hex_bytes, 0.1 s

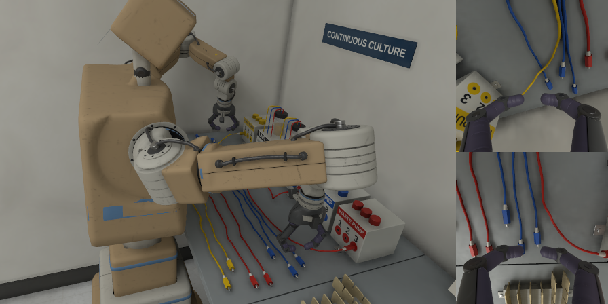R 223 587 625, 0 100 0, 96 0 28, 25, tips 0 -21 130, 0 20 131. L 19 560 1293, 2 94 34, -100 0 6, 24, tips 0 21 130, 0 -20 131. Base. Camera 635, 3 46 89, 100 -7 0

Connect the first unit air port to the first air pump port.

7F1801805800800800CDC80080080080080080080B7FA7F4800800800CF3800800800800800800800800800
